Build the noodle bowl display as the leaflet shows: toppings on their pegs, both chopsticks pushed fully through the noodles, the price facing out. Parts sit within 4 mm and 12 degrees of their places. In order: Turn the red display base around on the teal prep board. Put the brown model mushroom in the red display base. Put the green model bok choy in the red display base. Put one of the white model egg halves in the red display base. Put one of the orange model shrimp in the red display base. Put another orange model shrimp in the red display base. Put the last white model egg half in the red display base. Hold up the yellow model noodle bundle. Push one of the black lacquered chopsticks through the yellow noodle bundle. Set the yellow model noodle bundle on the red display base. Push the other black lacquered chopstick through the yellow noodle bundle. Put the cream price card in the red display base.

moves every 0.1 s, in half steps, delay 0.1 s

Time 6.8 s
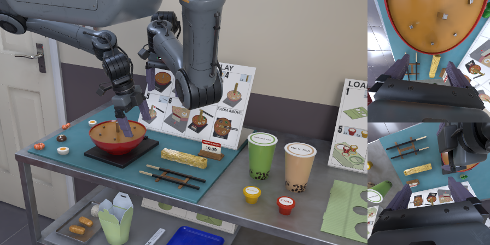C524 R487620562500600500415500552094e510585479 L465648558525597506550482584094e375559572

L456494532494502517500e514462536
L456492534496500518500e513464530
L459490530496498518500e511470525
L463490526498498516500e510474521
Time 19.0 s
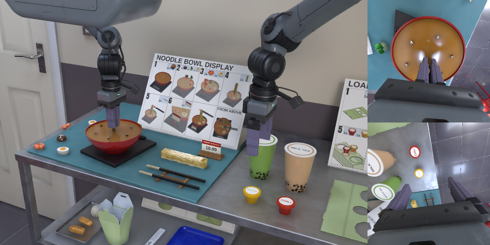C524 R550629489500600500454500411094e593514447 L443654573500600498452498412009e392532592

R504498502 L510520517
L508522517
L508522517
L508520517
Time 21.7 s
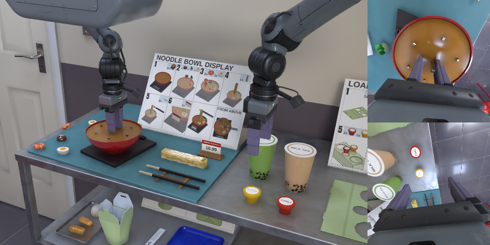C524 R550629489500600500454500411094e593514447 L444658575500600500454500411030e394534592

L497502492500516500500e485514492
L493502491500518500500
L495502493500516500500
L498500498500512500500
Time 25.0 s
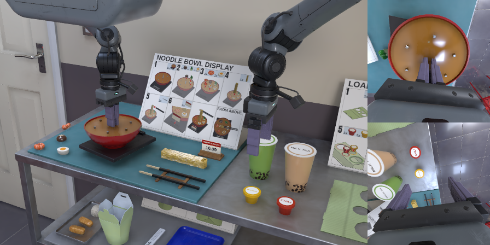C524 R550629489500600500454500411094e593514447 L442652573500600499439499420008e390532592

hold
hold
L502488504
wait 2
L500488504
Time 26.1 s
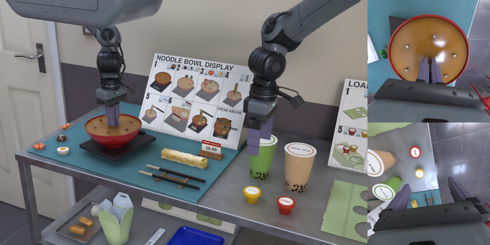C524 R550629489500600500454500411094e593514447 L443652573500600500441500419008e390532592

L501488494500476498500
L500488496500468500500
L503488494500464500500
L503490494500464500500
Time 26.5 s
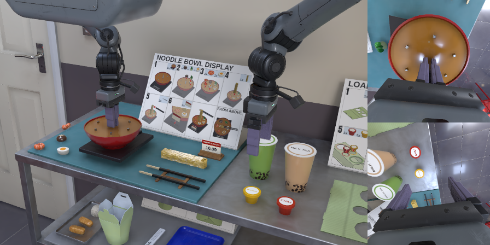C524 R550629489500600500454500411094e593514447 L443652571500600499458499409008e389534591

L500490496502464500500
L502488498502464500500
L502488498500464498500
L502488498500464498500
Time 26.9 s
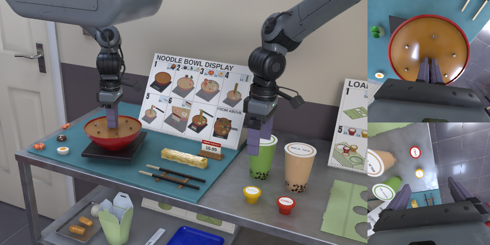C524 R550629489500600500454500411094e593514447 L443652569500600500485500401008e388536590

L502490500502462500500
L504490500502462500500
L504488502500464500500
L502488502500464500500
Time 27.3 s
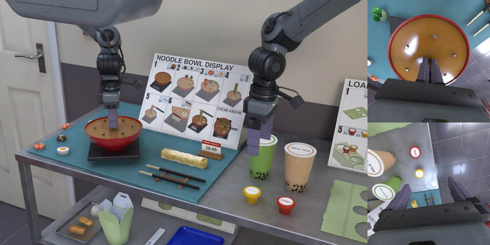C524 R551629489500600500454500411094e593514447 L444652569500600500515500401008e387538589

L500490500502462500500
L504488500502462500500
L504488502500464500500
L503488506500464500500
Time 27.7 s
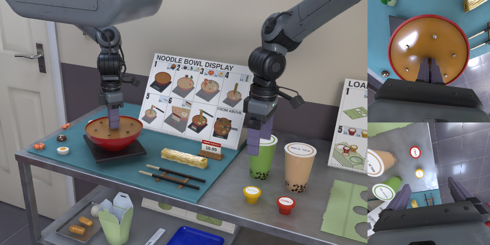C524 R550629489500600500454500411094e593514447 L444652568500600500543500410008e386540588

L501490506502464500500
L502490504502464500500
L504488502500462500500
L504488504500462500500
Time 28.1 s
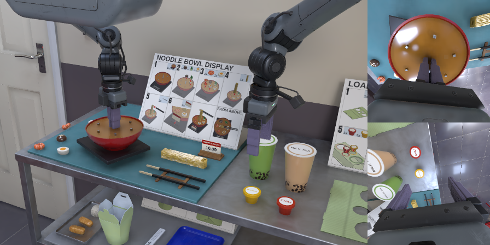C524 R550629489500600500454500411094e593514447 L445653569500600500567500426008e384541587

L503488506500464500500e500502498
L501490506500464500500e500502498
L501488506502462500500e500502498
L501488506502462500500e498502498
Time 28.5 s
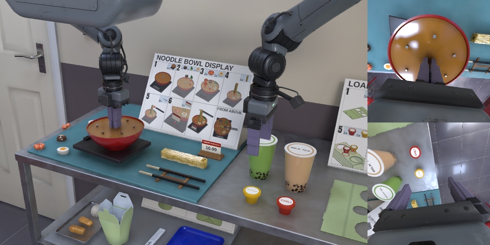C524 R550629489500600500454500411094e593514447 L445652569500600499586499449008e384543586

L501488506500464500500e498502498
L501490508500464500500e498502498
L501490508500462500500e498504496
L501488508500462500500e498504496
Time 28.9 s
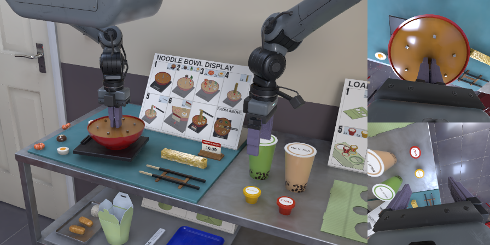C524 R551629489500600500454500411094e593514447 L446652570500600500597500477008e383544586

L501488506500464500500e498502498
L499488508500464500500e498502498
L499488508500464502500e498502498
L499488508502464502500e500502498
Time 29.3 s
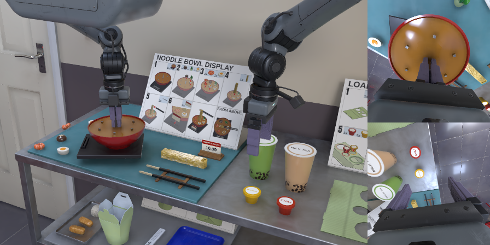C524 R551629489500600500454500411094e593514447 L446652571501600500600500506008e382545585

L501488508502462500500e498502498
L499490506500462500500e496502498
L499488508500464500500e496500498
L499488508500464500500e496500498
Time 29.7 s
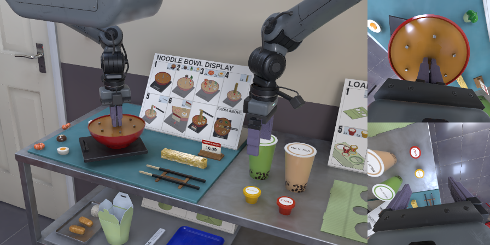C524 R550629489500600500454500411094e593514447 L446652573500600500594500535008e381547584

L499488508500462500500e496502498
L497490506500462500500e496502498
L499488506500464500500e498502498
L499488506498464500500e498500498
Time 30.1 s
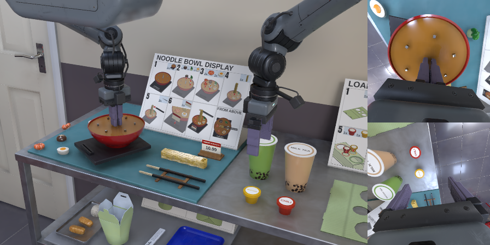C524 R550629489500600500454500411094e593514447 L445652574500600500579500561008e380548583

L499488508498464500500e496500498
L495490508500468500500e496500498
L495488506502474500500e496500498
L496488504500480500500e496498500
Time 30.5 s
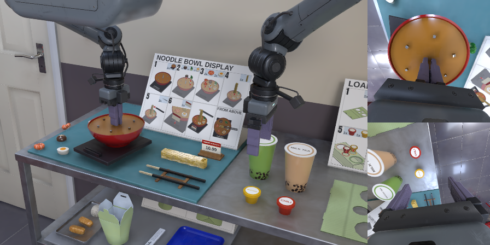C524 R551629489500600500454500411094e593514447 L445652575500600500559500580008e379548582

L497488506498486500500e498498500
L497488506498492500500e500498500
L498488504e500494502
L498490502500500500500e502496502
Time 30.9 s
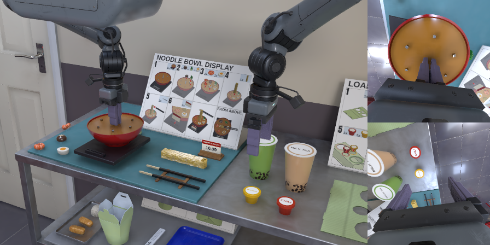C524 R550629489500600500454500411094e593514447 L444652576500600500549500587008e378549581

Le502498502
hold
hold
L502492502
L500496502
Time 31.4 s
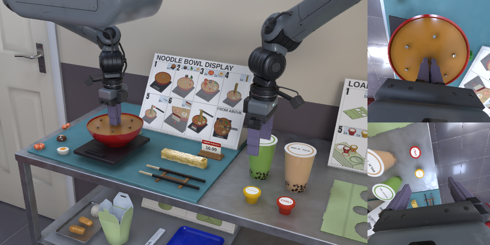C524 R550629489500600500454500411094e593514447 L444653575500600500549500587008e378549581

L500500502
L500500502
L502500502
L500502502
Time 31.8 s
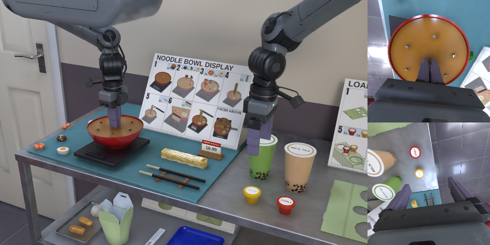C524 R550629489500600500454500411094e593514447 L444655575500600500549500587008e378550581

L500500502
L500498502
L502496502
L500494502
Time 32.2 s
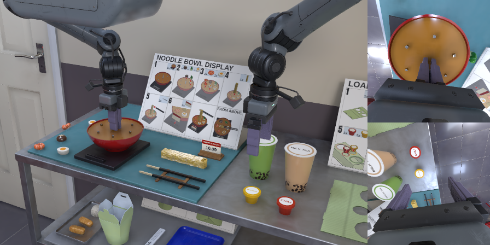C524 R550629489500600500454500411094e593514447 L444657576500600500549500587008e379551580

L500492502
hold
hold
L500502502500500500522
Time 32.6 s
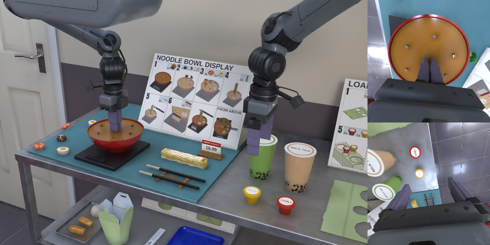C524 R550629489500600500454500411094e593514447 L444658576500600500549500587008e379551580

hold
hold
hold
hold
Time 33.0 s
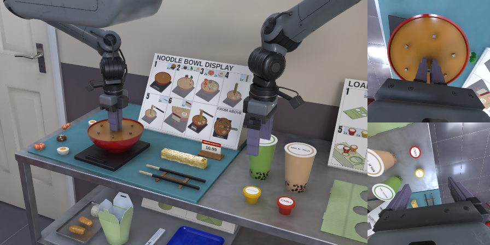C524 R550629489500600500454500411094e593514447 L444658576500600500549500587020e379551580

hold
hold
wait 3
L498500498
hold
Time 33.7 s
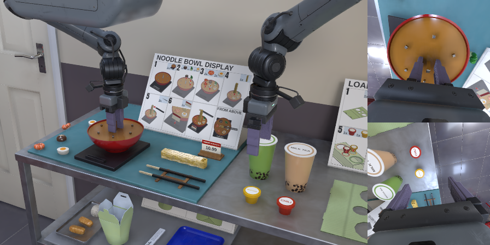C524 R550629489500600500454500411094e593514447 L444658576500600500549500587030e379551580

hold
hold
L500490500
L500476500500500500523
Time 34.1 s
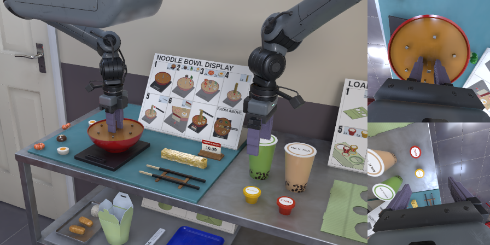C524 R550629489500600500454500411094e593514447 L444658575500600500549500587030e379551580

L500454500
L494440501
L464448514500504500500
L433466525500512500500e440452500
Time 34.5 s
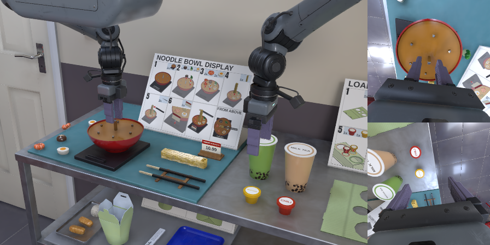C524 R551629489500600500454500411094e593514447 L443647576500600500550500587044e376547581

L406484532500520500500
L398498538500526500500
L392510537500530502500
L396516537500530500500
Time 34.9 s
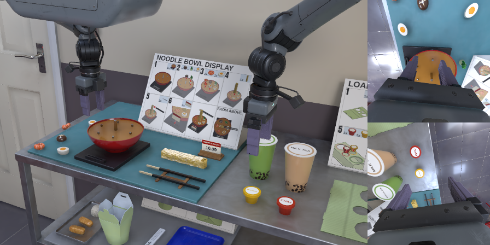C524 R550629489500600500454500411094e593514447 L422645583500600500563500577053e361537579

L397524540500530500500
L398534538500530500500
L408550533500528500500
L421564528500524500500
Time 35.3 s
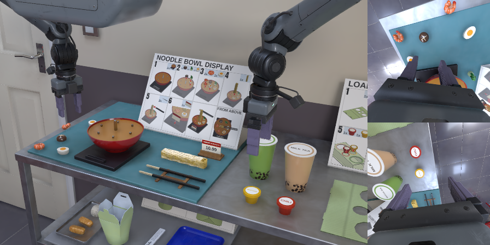C524 R550629489500600500454500411094e593514447 L399652592500600500579500561053e349530573

L454566517500514498500
L481558506
L496538502
L498518500
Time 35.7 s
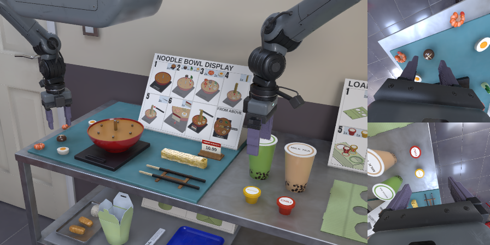C524 R551629489500600500454500411094e593514447 L391665595501600500584500554053e350535572

hold
hold
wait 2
L502500502
hold
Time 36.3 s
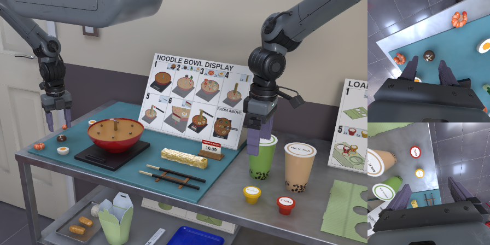C524 R550629489500600500454500411094e593514447 L390666595501600500584500554053e351536572

hold
hold
L500508500
L502522500e515510508
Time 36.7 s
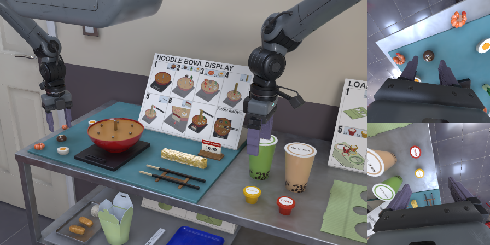C524 R550629489500600500454500411094e593514447 L390666595501600500584499554053e351536572

L502540500
L502550502
L498540498
L500522500
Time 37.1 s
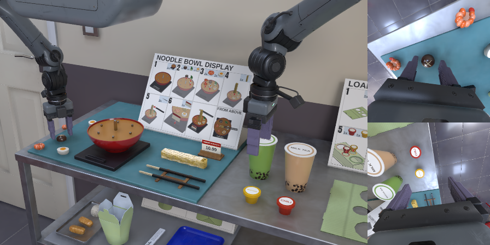C524 R551629489500600500454500411094e593514447 L391675595501600500584500554053e356541573

L500508502
hold
hold
L500500500500502500460
L500500500500500500460
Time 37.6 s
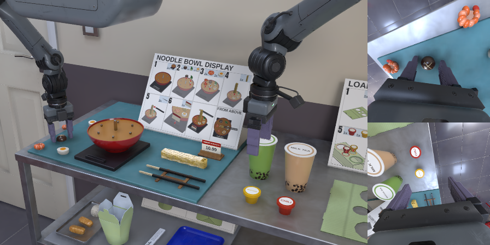C524 R550629489500600500454500411094e593514447 L391677595501600500584500554053e357543573

L500500500500500500460
hold
hold
L500500500500500500462
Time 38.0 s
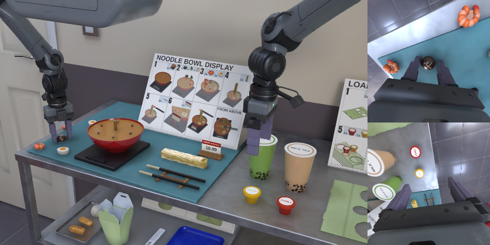C524 R550629489500600500454500411094e593514447 L391677595501600500584500554038e357543573

hold
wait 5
L500488500
L502470500
L512440499500506502500
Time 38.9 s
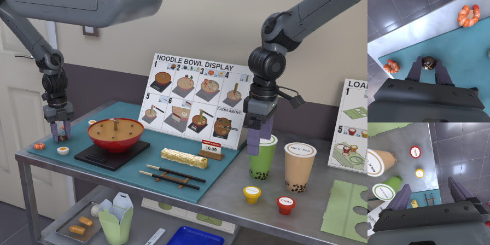C524 R551629489500600500454500411094e593514447 L391676595501600500584500553035e357543573

L528416499500516500500
L555412498500526500500
L577420494500536500500
L597436492498542500500
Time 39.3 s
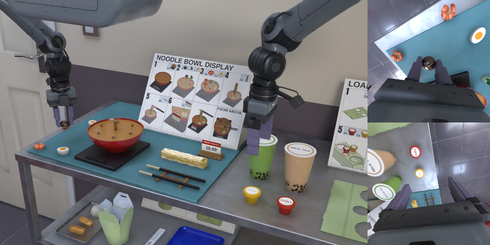C524 R550629489500600500454500411094e593514447 L397660595500600501590500544035e352534574

L606450491498544502500
L610462489500544502500
L612472490500544500500e572514538
L611486492500538500500
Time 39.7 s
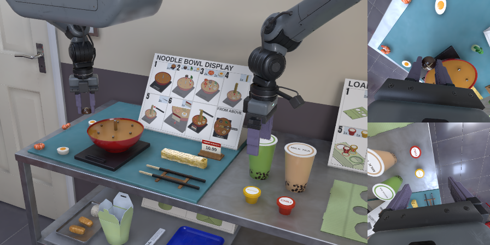C524 R550629489500600500454500411094e593514447 L419648593500600500599500512035e361535580

L607498493500532500500
L581520492500520500500
L547536495500508500500
L519534496
